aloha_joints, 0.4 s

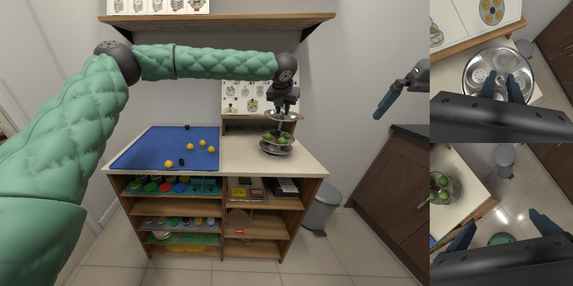R joints 139 69 -104 126 -76 99 -110, 571 -361 281, 33 -9 -94, -26 -97 0, 110. L joints 117 21 -100 98 87 -64 -125, 818 -127 207, 51 -26 -82, -45 -89 0, 24. Torso joints 452. Base. Camera 149 17 397, 85 21 -49, 23 -97 0
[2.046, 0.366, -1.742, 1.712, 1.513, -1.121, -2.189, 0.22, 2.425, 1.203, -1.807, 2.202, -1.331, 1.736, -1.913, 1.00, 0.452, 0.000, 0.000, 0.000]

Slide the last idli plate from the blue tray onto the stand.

[2.036, 0.363, -1.764, 1.725, 1.491, -1.099, -2.167, 0.00, 2.425, 1.203, -1.807, 2.203, -1.331, 1.736, -1.913, 1.00, 0.453, 0.000, 0.000, 0.000]
